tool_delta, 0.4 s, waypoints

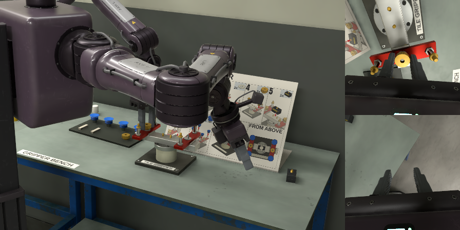R 199 531 1128, 42 91 8, 18 0 -98, 44. L -65 596 1515, 0 100 0, -72 0 -70, 30. Base. Camera 714, 1 35 94, 100 -3 0

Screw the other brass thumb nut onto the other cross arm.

R500500500 L500501496500500501509 B500500500
